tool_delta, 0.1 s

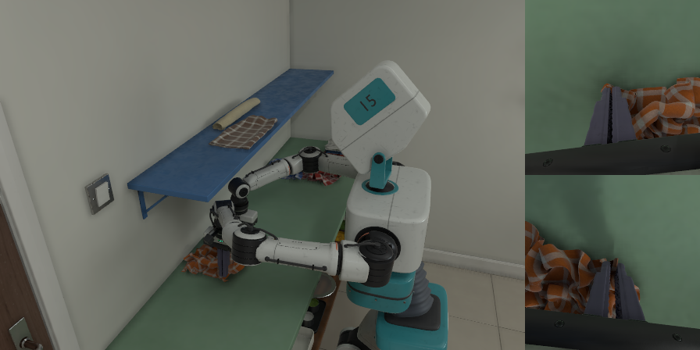R -126 955 1318, -6 100 3, 93 7 -36, 8. L -172 955 1173, -8 100 3, -93 -8 35, 2. Base. Camera 999, -2 44 90, 100 4 0

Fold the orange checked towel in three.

R504518480509499500497 L503484480492500500498 B500500500
